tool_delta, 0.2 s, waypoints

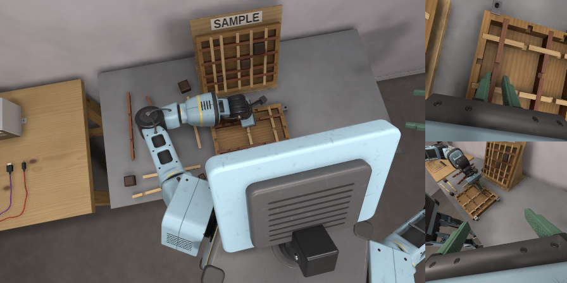R 640 763 281, -75 58 31, 40 3 91, 110. L 173 1051 343, 41 91 9, 19 1 -98, 23. Base. Camera 1113, 0 98 22, 100 0 0

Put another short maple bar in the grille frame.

R500500500 L508506470500500500500 B500500500
